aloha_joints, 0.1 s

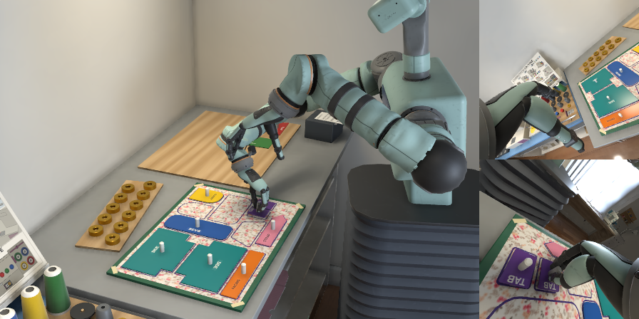R joints 72 24 -66 72 133 -94 -55, 440 18 34, 0 0 -100, -75 67 0, 5, tips 12 30 104, 20 48 106, 6 48 105. L joints 2 105 37 117 124 -95 65, 418 375 372, 0 0 -100, -100 0 0, 81, tips 13 10 103, 18 -89 104, 3 -90 105. Torso joints 222. Base. Camera 327 1431 885, 10 -89 -44, -99 -12 0
[0.043, 1.824, 0.646, 2.036, 2.171, -1.659, 1.129, 1.00, 0.013, 0.010, 0.103, 0.018, -0.089, 0.104, 0.003, -0.090, 0.105, 1.261, 0.424, -1.155, 1.260, 2.316, -1.646, -0.968, 0.06, 0.012, 0.030, 0.104, 0.020, 0.048, 0.106, 0.006, 0.048, 0.105, 0.222, 0.000, 0.000, 0.000]

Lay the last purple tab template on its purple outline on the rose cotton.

[0.043, 1.824, 0.646, 2.036, 2.172, -1.660, 1.129, 1.00, 0.013, 0.010, 0.103, 0.018, -0.089, 0.104, 0.003, -0.090, 0.105, 1.248, 0.420, -1.154, 1.254, 2.306, -1.643, -0.987, 0.00, 0.013, 0.036, 0.103, 0.019, 0.044, 0.105, 0.006, 0.047, 0.105, 0.222, 0.000, 0.000, 0.000]
